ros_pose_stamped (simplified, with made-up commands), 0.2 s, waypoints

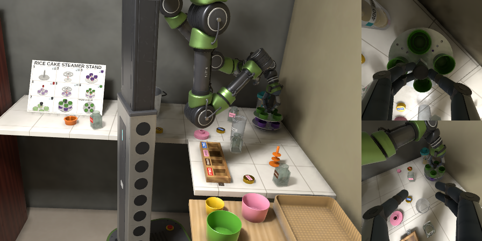R 430 -20 1247, 54 55 -64, 72 -70 0, 54, tips 0 -36 145, 12 35 147, -12 35 146. L 702 112 1024, 0 0 -100, 26 -97 0, 21, tips 0 19 143, 12 -20 145, -12 -18 145. Base. Camera -481 -1343 1708, 36 84 -41, 93 -37 8
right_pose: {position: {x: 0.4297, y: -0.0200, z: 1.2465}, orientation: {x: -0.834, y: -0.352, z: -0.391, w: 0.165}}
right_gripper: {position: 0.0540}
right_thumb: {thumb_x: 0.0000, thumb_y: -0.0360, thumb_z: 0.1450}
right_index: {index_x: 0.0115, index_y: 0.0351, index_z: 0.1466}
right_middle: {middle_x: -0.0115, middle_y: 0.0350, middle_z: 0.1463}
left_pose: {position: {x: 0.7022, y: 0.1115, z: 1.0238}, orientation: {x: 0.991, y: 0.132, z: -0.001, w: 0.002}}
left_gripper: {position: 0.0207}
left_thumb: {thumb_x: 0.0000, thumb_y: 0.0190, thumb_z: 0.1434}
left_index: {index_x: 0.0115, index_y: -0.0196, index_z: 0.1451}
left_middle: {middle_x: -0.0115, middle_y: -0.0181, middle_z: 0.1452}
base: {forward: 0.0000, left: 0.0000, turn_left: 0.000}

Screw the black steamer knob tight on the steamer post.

right_pose: {position: {x: 0.4308, y: -0.0199, z: 1.2464}, orientation: {x: -0.835, y: -0.352, z: -0.390, w: 0.165}}
right_gripper: {position: 0.0545}
right_thumb: {thumb_x: 0.0000, thumb_y: -0.0363, thumb_z: 0.1451}
right_index: {index_x: 0.0115, index_y: 0.0348, index_z: 0.1466}
right_middle: {middle_x: -0.0115, middle_y: 0.0347, middle_z: 0.1463}
left_pose: {position: {x: 0.7019, y: 0.1120, z: 1.0249}, orientation: {x: 0.979, y: 0.202, z: -0.003, w: 0.001}}
left_gripper: {position: 0.0273}
left_thumb: {thumb_x: 0.0000, thumb_y: 0.0230, thumb_z: 0.1435}
left_index: {index_x: 0.0115, index_y: -0.0237, index_z: 0.1454}
left_middle: {middle_x: -0.0115, middle_y: -0.0223, middle_z: 0.1456}
base: {forward: 0.0002, left: -0.0002, turn_left: -0.001}
